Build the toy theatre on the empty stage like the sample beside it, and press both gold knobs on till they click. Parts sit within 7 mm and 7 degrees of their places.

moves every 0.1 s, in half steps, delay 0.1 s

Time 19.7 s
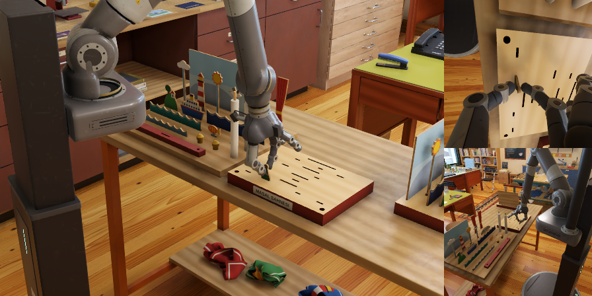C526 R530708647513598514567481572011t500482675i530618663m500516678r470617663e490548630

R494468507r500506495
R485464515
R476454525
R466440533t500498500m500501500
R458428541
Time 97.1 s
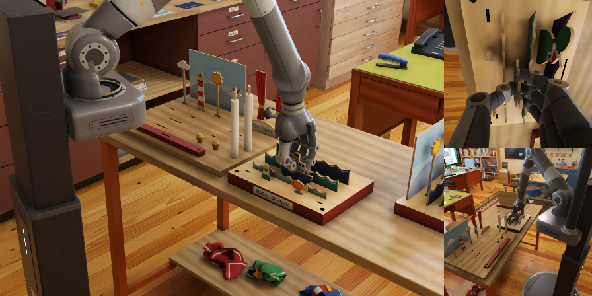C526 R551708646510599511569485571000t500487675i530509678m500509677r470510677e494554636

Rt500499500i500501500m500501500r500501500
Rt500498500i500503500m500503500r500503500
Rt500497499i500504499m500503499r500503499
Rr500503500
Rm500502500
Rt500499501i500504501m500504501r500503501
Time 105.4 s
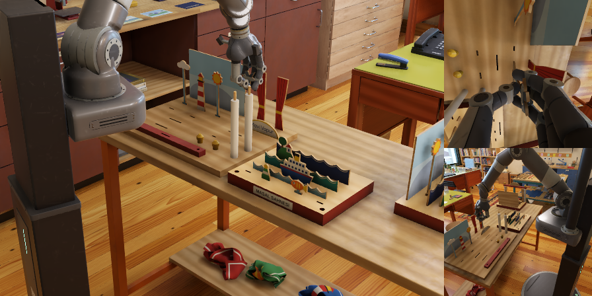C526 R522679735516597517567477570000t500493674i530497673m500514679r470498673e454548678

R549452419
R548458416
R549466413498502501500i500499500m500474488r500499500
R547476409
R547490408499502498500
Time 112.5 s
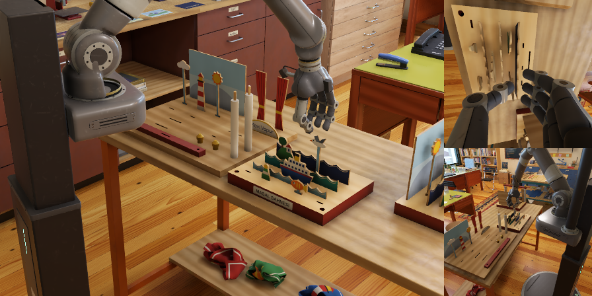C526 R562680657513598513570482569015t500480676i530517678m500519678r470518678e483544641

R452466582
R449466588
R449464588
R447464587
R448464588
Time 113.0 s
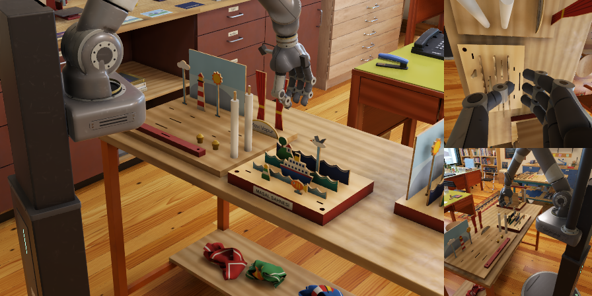C526 R548670680513598513570482569015t500480676i530517678m500519678r470518678e469537649

R448468590502498499500
R448476590
R446482591502498499500
R445486594504498498500
R445486594e462500533
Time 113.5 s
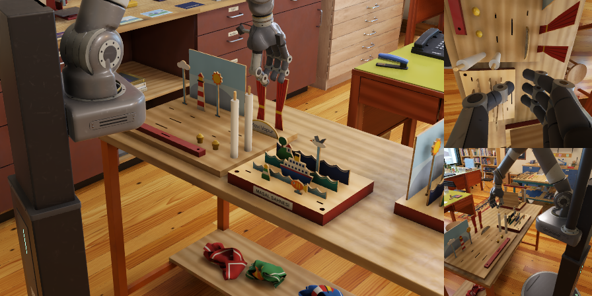C526 R535663703514598514569480570015t500480676i530517678m500519678r470518678e457534656

R445486592502498499500
R443490593
R444494590
R442498591502498499500
R442504591
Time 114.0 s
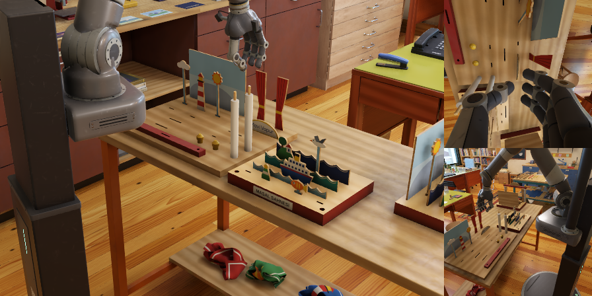C526 R517660731515598515568479570015t500480676i530517678m500519678r470518678e447535666

R440508591
R441514589
R440522587
R439528583
R439532583
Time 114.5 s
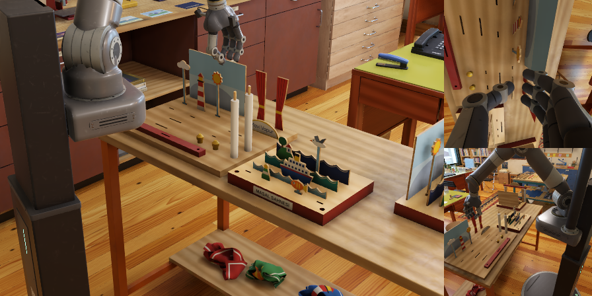C526 R502663754515598515568478571015t500480676i530517678m500519678r470518678e440542678

R438538581e467544552
R440540576
R447540567
R456536557
R467530541
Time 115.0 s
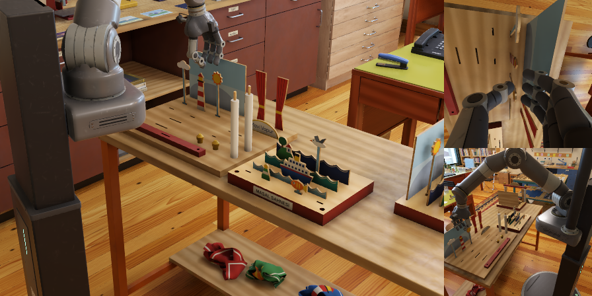C526 R484675777515598515568479571015t500480676i530517678m500519678r470518678e432555692

R477524529
R488516513
R495512504502498499500
R500506500
hold
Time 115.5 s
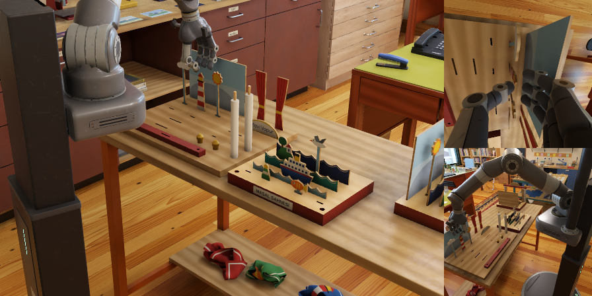C526 R480680782515598516567478571015t500480676i530517678m500519678r470518678e430561696

hold
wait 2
R499512498
R501526497
R501546497
R500560500
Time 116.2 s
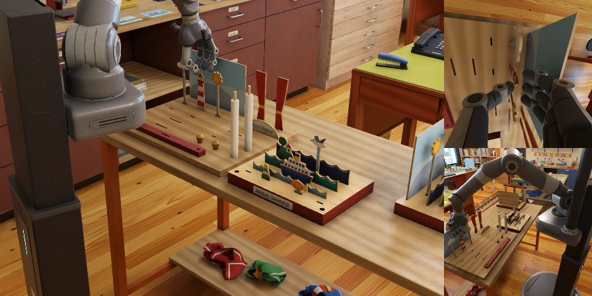C526 R480683782515597516567478571015t500480676i530517678m500519678r470518678e431562697

R500562500
R500554500
R499538498
R502522499
R502510499
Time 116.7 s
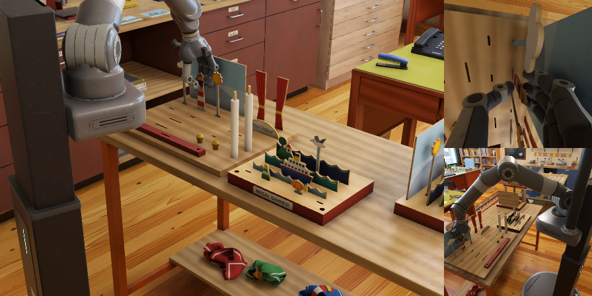C526 R480698782515598516567478571015t500480676i530517678m500519678r470518678e432570702

hold
hold
Rt500504500i500496500m500496500r500496500
Ri500495500m500495500
Rt500504500i500495500m500495500r500496500
Rt500504500i500495500m500495500r500496500
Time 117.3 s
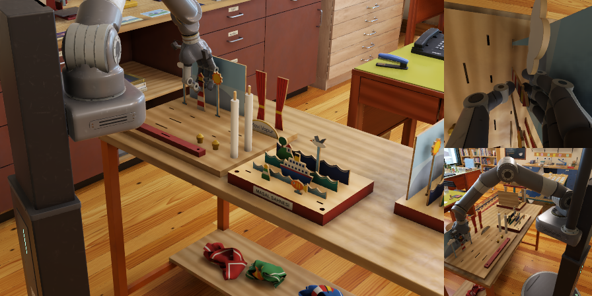C526 R480699782515597516567478571010t500483676i530515678m500516678r470515678e433571702

Rt500504500i500495500m500495500r500496500
Rt500504500i500495500m500495500r500496500
Rt500499500i500496500m500499500r500495500
Rt500501500i500499500m500498499r500501500
Rt500509496i500497498m500494497r500497498
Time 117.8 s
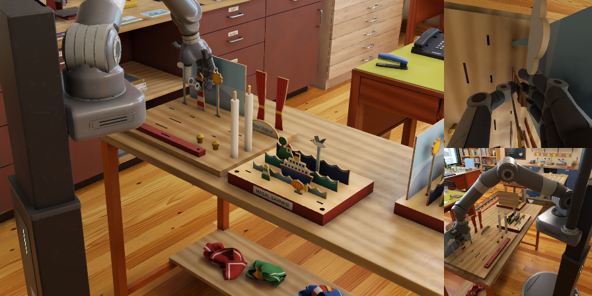C526 R480699782515597516567478571002t500486676i530508678m500512679r470510678e433571702

Rt500517492i500493496m500490496r500494497
R500498500t500522489i500490495m500487494r500490496
R500492500m500485494
R500486500t500516492m500482493
R499478498m500479492
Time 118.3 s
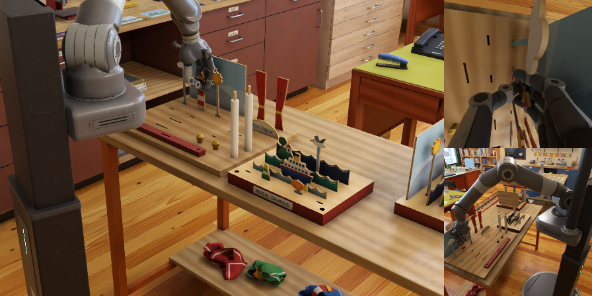C526 R480698782515597516567478571000t500493673i530499674m500514679r470501674e433570702

R499474498m500478491
R500478500t500514493i500499500
R500486500r500499500
R500494500
hold
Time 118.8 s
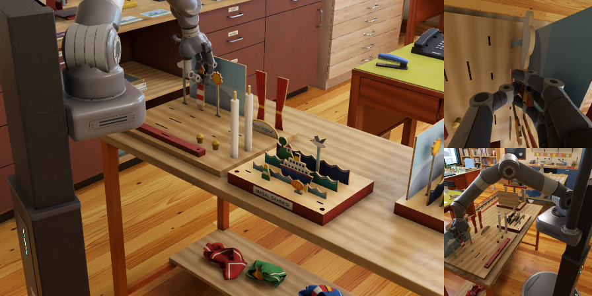C526 R480693782515597516567478571000t500493673i530497673m500515680r470499674e432567700

hold
R502488499
R501472497
R501448493t500513494i500499500m500477490
R501430487
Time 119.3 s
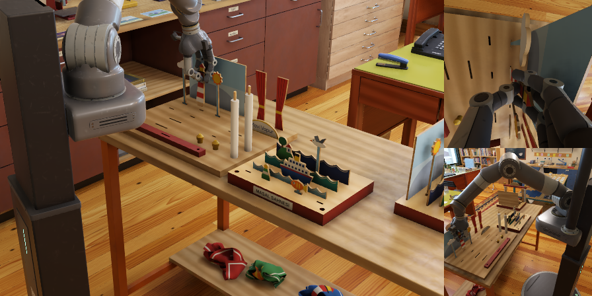C526 R480690782515597516567478571000t500493673i530497673m500515680r470499674e432565699

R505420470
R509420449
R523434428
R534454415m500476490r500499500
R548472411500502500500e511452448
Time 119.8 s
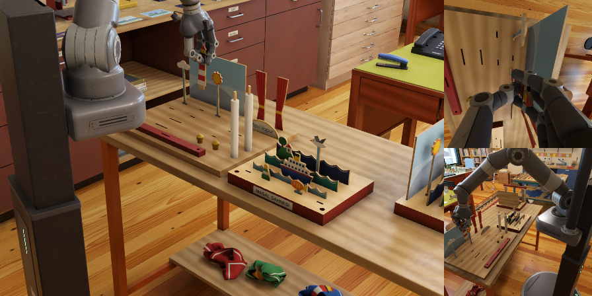C526 R483670771516597517567477571000t500493674i530496673m500515680r470499674e431549687

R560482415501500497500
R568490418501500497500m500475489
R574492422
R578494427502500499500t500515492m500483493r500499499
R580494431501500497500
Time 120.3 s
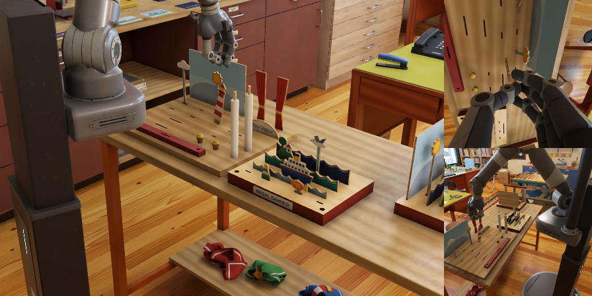C526 R500665748517597518567475570000t500495673i530496673m500512679r470498674e438539674

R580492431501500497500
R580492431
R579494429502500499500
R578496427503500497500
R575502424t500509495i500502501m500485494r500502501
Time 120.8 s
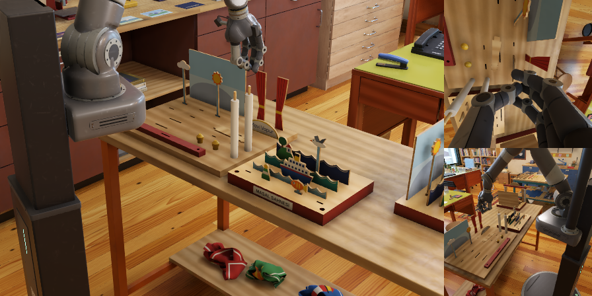C526 R522663729518596520566473570000t500497672i530496673m500513680r470497673e450536664

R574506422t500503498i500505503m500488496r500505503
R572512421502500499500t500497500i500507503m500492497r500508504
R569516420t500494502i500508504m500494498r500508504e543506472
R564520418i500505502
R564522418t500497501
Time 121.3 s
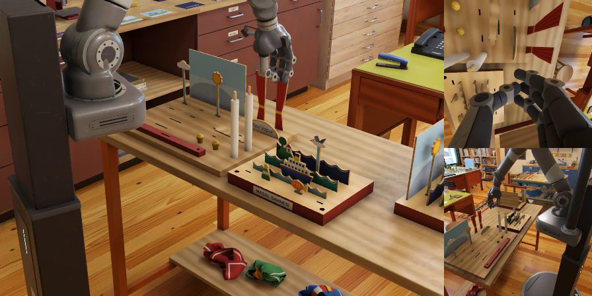C526 R543665707520596522565470570000t500493673i530502676m500512680r470504676e462536655

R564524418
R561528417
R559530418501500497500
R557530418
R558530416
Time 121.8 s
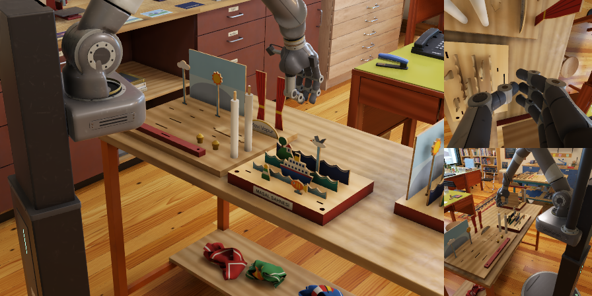C526 R560673684520595522565470570000t500490674i530505677m500510679r470506678e477541646

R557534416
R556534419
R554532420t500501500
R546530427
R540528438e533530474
